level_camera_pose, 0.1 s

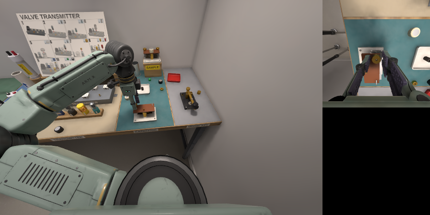R -134 402 364, 1 100 0, -10 0 100, 31. Base. Camera 482, 0 76 64, 100 0 0
R466601341501600500490500600031 B500500500

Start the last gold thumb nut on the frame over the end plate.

R466598341
